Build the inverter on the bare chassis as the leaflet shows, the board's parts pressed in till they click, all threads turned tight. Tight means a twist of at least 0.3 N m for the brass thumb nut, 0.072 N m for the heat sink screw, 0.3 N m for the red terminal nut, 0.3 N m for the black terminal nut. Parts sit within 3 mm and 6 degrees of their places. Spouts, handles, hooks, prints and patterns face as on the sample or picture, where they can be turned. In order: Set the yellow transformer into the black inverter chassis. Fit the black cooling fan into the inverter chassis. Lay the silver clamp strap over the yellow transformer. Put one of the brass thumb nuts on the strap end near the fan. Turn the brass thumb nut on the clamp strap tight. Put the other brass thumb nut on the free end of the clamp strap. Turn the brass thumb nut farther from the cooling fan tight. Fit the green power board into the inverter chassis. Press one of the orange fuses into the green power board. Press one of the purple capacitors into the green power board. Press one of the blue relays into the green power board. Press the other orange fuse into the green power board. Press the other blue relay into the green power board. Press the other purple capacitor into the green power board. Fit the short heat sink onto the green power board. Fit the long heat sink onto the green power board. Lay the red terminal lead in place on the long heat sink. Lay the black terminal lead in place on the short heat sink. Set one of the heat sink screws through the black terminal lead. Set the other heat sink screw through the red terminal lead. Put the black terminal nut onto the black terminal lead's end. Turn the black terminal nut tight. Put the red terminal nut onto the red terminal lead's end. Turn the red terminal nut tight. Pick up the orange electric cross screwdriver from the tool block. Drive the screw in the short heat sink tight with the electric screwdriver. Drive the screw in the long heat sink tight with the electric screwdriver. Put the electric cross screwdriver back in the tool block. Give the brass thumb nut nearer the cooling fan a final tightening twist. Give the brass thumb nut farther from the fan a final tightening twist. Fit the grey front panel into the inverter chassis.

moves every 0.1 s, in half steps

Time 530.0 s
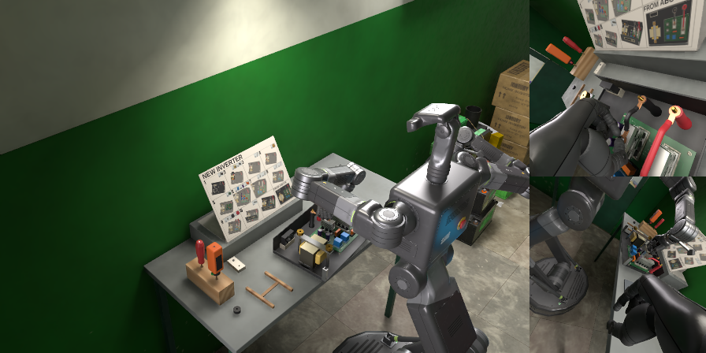C535 R679797664500600500413500450007t515531624i515562625m506543574r490540566l479539560e745765623 L561817633507600494593496536000t518465607i519447608m507456567r490458559l479460554e533742590

hold
Lt500498499i500502499
Lt500499500i500501500
Lt500501500i500499500
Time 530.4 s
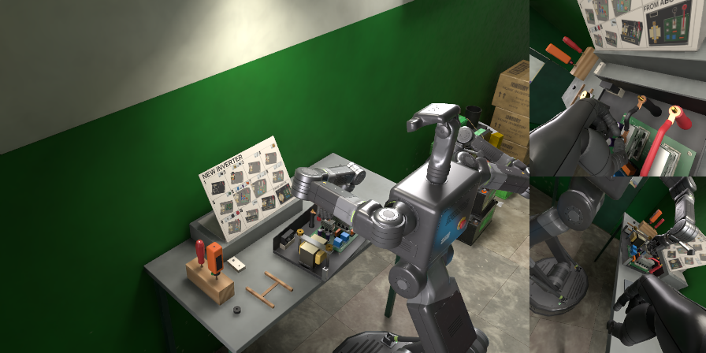C535 R679797664500600500413500450007t515531624i515562625m506543574r490540566l479539560e745765623 L561817633507600494593496536000t518465607i519447609m507456567r490458559l479460554e533742590

Lt500502500i500498500
Lt500503500i500497500
Lt500507501i499491500m500500503r500500502l500500502
Lt500504500m500501505r500501505l500502503
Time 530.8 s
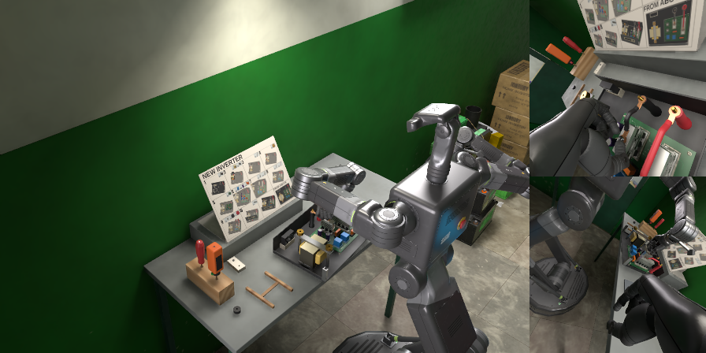C535 R679797664500600500413500450007t515531624i515562625m506543574r490540566l479539560e745765623 L561817633507600494593496536004t518469607i519443608m507456568r490458560l479460554e533742590

Lt500501499i499494499m500501505
Lm500500504r500502503l501501503
Lr500500502
Lr500500502l500500502
Lm500500501
Ll500500501
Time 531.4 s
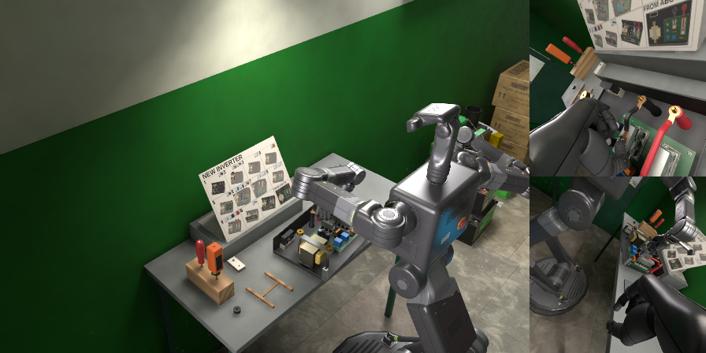C535 R679797664500600500413500450007t515531624i515562625m506543574r490540566l479539560e745765623 L562817633507600494593496536008t518470606i518436608m507457574r490460566l479461559e533742590

L499498498
hold
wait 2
R482486521500508500500 L496476498
R465474542500518500500 L487456494
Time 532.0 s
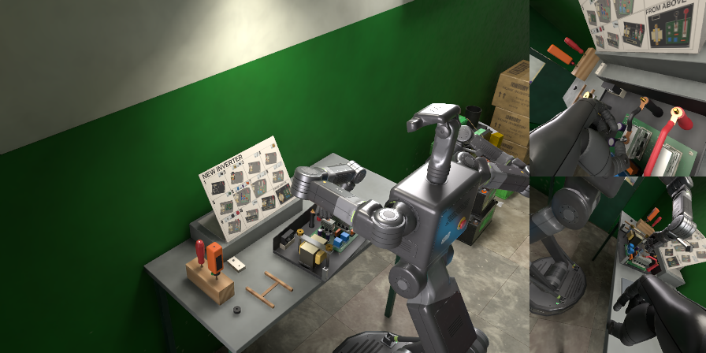C535 R676795667500600500411500454007t515531624i515562625m506543574r490540566l479539560e744764624 L561813633507600494593495536008t518470606i518436608m507457574r490460566l479461559e533741590

R451462560502526499500e489484564 L453460485501500502500
R439456572502530499500e484482575 L417478475501498502500
R435452577500532500500e478472581 L397488469503498501500e449472440
R434450578500534500500e476464577 L391490468503498501500e459454440
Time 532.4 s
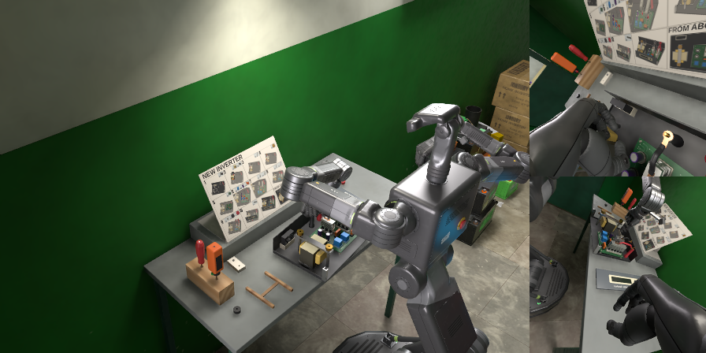C535 R664786683500600499403500475007t515531624i515562625m506543574r490540566l479539560e741759640 L544809627506600496593496537008t518470606i518436608m507457574r490460566l479461559e524735580

R436450579501534502500e471460573 L396490467501496502500e466458443
R438452578503532501500e469456570 L398488468e465476442
R440454574502532499500e466456565 L397490469502498503500e468488440
R444456569500530500500 L394490468502496503500e471490440
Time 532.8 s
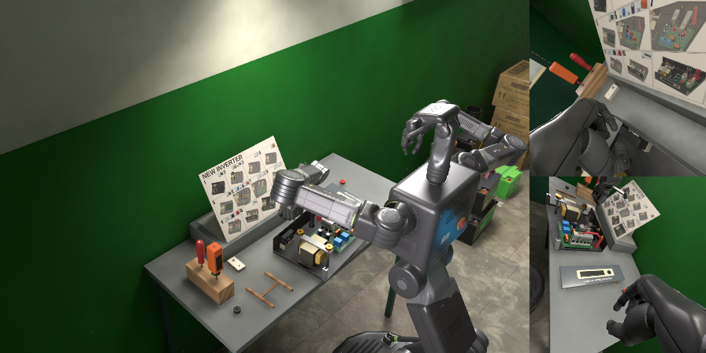C535 R651776700501600499400501499007t515531624i515562625m506543574r490540566l479539560e734750656 L521807621505600497592497539008t518470606i518436608m507457574r490460566l479461559e516729567

R456466554501524502500 L395490465502496503500e476488440
R471476536503516501500 L396488467e478502443
R486488516 L398488468502498503500
L397488466502496503500
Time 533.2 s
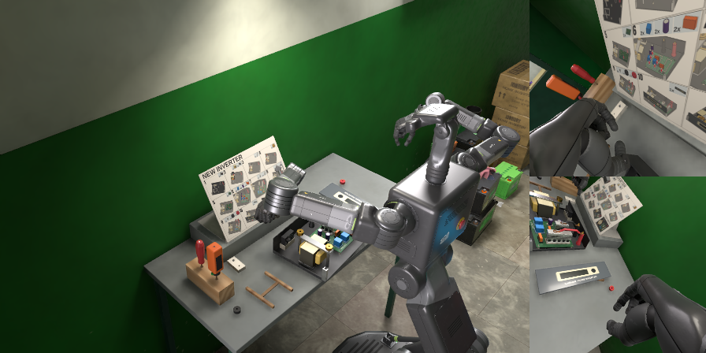C535 R646772707500600500400500508007t515531624i515562625m506543574r490540566l479539560e729744663 L498805614503600498591498541008t518470606i518436608m507457574r490460566l479461559e511728554

L397490466502496503500
R501498497 L397490466
L396490467502498503500e494496468
L398490468502496503500
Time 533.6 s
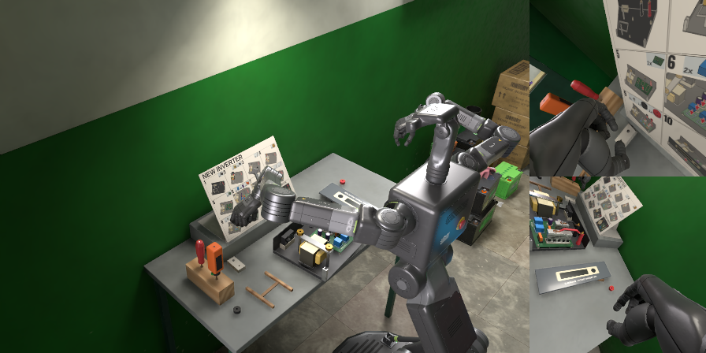C535 R646772707500600500400500508007t515531624i515562625m506543574r490540566l479539560e729744663 L479803609502600499591499542008t518470606i518436608m507457574r490460566l479461559e509729545

R501498497 L404488469502496503500
L416492473
L431492478502498503500
L449496483
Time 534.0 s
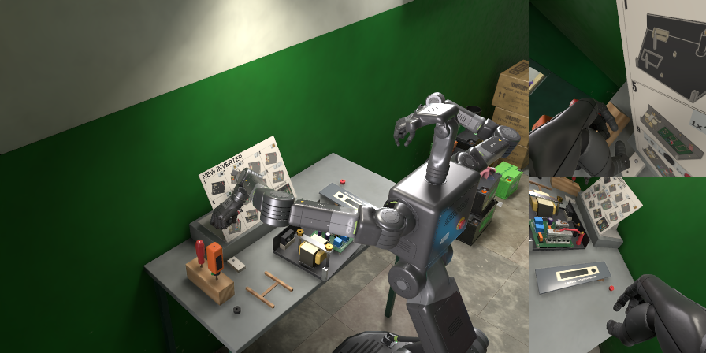C535 R646772707500600500400500508007t515531624i515562625m506543574r490540566l479539560e729744663 L459801603500600500590500544008t518470606i518436608m507456574r490460566l479461559e508730542

L472498490
hold
hold
hold
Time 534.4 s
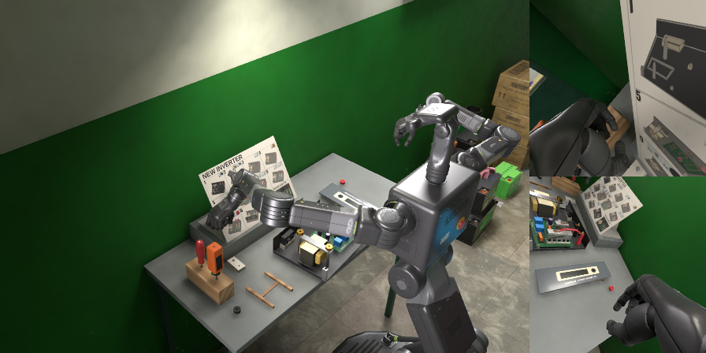C535 R646772707500600500400500508007t515531624i515562625m506543574r490540566l479539560e729744663 L457801602500600500590500544008t518470606i518436608m507456574r490460566l479461559e508731542

hold
hold
R501496494 L503498498
hold
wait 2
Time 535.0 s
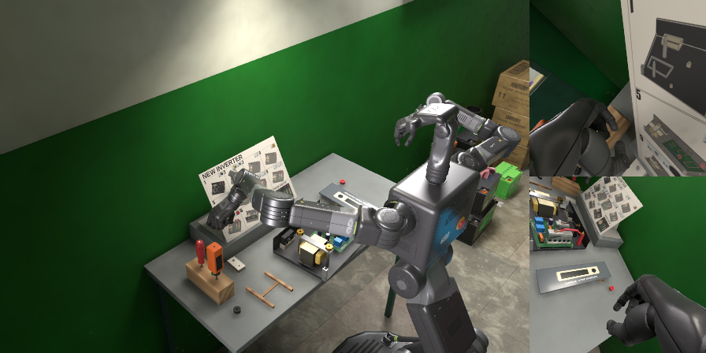C535 R646772707500600500400500508007t515531624i515562625m506543574r490540566l479539560e729744663 L457801602500600500590500544008t518470606i518436608m507456574r490460566l479461559e508731542

B496500500
B484500500
B471499500
R510494489 B465499499
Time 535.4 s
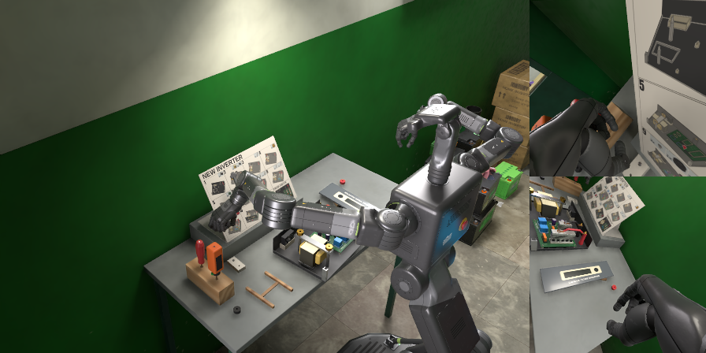C535 R648773705501600500400501508007t515531624i515562625m506543574r490540566l479539560e734745658 L459802600500600500590500544008t518470606i518436608m507456574r490460566l479461559e513730537

B471499499
B485500500
hold
R479506516
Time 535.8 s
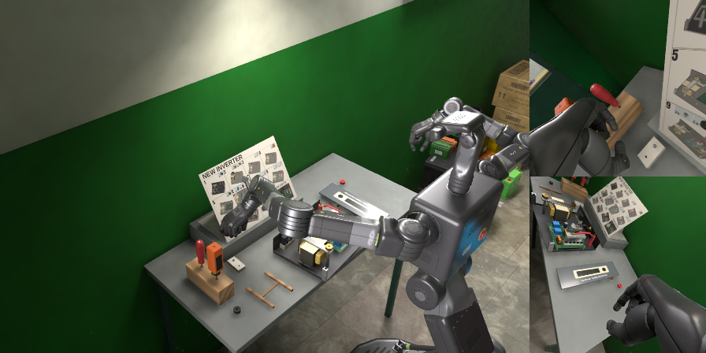C535 R659771694499600501400499508007t515531624i515562625m506543574r490540566l479539560e740744653 L470799590499600501590500544008t518470606i518436608m507456574r490460566l479461559e519731533

hold
hold
R511492488501502502500
hold
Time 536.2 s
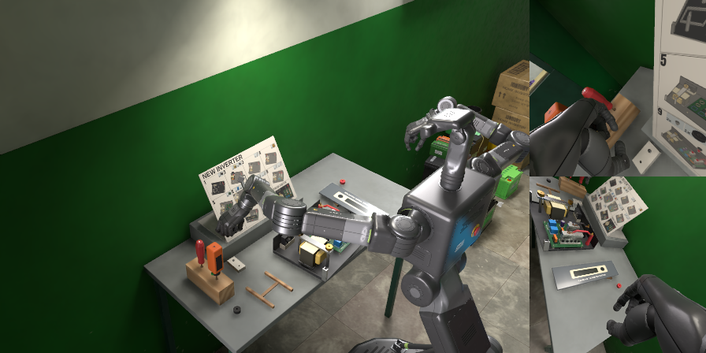C535 R656772697500600500400500509007t515531624i515562625m506543574r490540566l479539560e739744653 L467801593500600500590500544008t518470606i518436608m507456574r490460566l479461559e518731532

hold
hold
hold
hold
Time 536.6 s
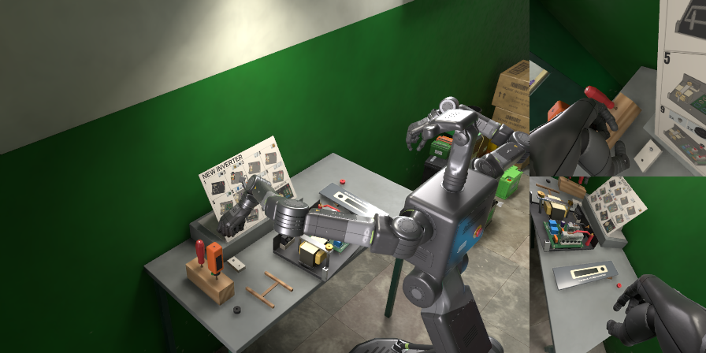C535 R656772697500600500400500509007t515531624i515562625m506543574r490540566l479539560e740744653 L467801593500600500590500544008t518470606i518436608m507456574r490460566l479461559e518731532

L499518498t500501500i500499500
L501540497
L501562497
L498576501
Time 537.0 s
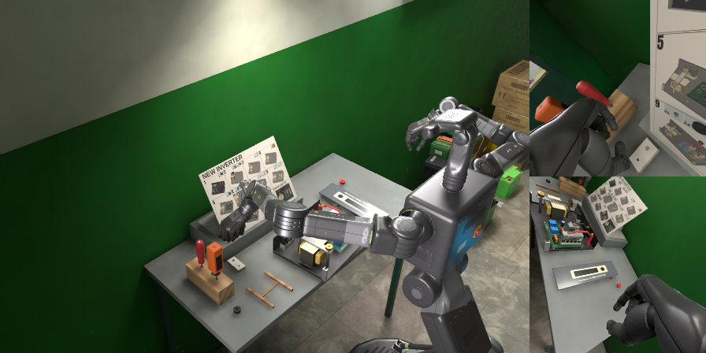C535 R656772697500600500400500509007t515531624i515562625m506543574r490540566l479539560e739744653 L467809593500600500590500544009t518470606i518436608m507456574r490460566l479461559e518735534

L497578502
L498570501e504536521
L499552498500500500500e505522518
L502534499
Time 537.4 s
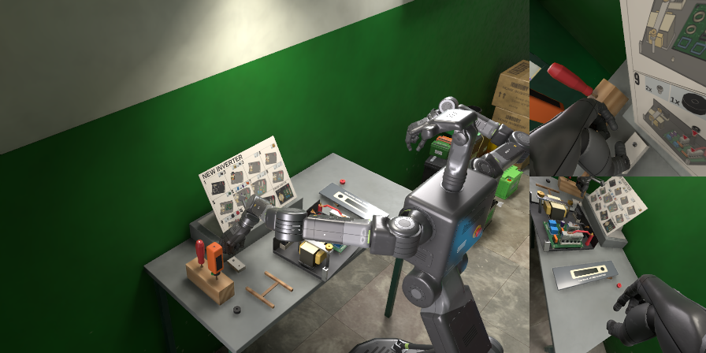C535 R656772697500600500400500509007t515531624i515562625m506543574r490540566l479539560e739744653 L467825593500600500590500544009t518470606i518436608m507456574r490460566l479461559e519743539

L499514498
L501506497
hold
hold
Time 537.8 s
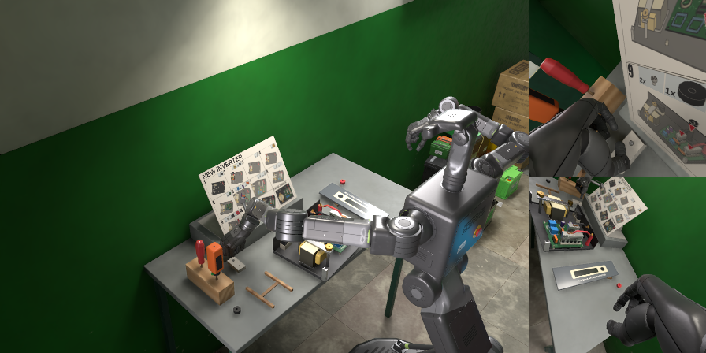C535 R656772697500600500400500509007t515531624i515562625m506543574r490540566l479539560e740744653 L467827593500600500590500544009t518470606i518436608m507456574r490460566l479461559e519744539

L499520498
L499544498
L499550498500498500500
L499538498
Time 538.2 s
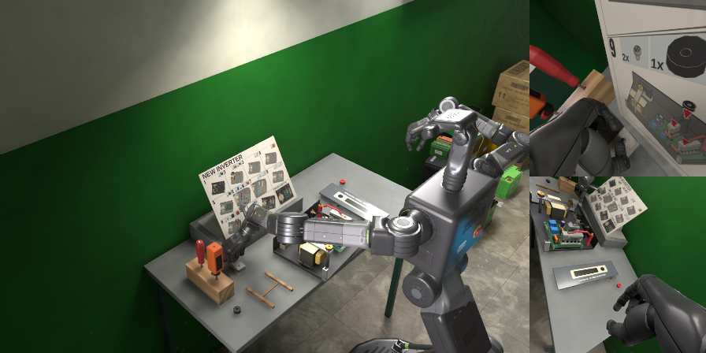C535 R656772697500600500400500509007t515531624i515562625m506543574r490540566l479539560e740744653 L467834593500600500589500545009t518470606i518436608m507456574r490460566l479461559e520749542

L501520497
L501506497
hold
hold
hold
